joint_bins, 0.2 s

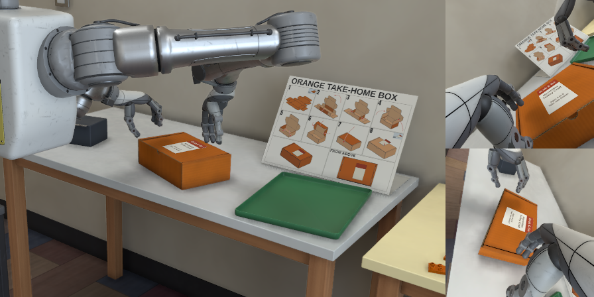R joints 81 64 -90 122 75 -50 28, 577 -160 912, -15 -19 -97, 60 76 -24, 60, tips 12 13 134, 25 89 135, 7 90 136, -12 89 131. L joints 49 54 -77 127 -3 -64 84, 594 96 889, 36 -12 -93, -87 31 -38, 58, tips 13 -14 134, 25 -87 135, 7 -88 135, -11 -88 131. Torso joints 695. Base. Camera -714 -1077 1394, 79 54 -31, 57 -82 4

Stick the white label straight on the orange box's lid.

129 147 129 141 135 128 120 147 128 128 128 128 128 128 128 128 128 128 128 128 119 148 139 118 115 161 134 142 128 128 128 128 128 128 128 128 128 128 128 128 126 128 128 128
